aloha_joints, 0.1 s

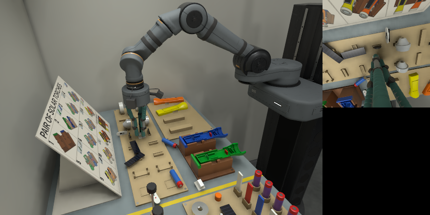R joints 0 9 48 81 -15 59 -57, 655 -67 831, 1 0 -100, 53 -85 0, 15. Torso joints 702. Base. Camera 768 640 1324, -25 -84 -48, -95 31 -6
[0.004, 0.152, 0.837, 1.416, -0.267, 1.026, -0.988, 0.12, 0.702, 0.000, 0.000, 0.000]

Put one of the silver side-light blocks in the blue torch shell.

[0.004, 0.150, 0.827, 1.415, -0.271, 1.039, -0.991, 0.08, 0.702, 0.000, 0.000, 0.000]
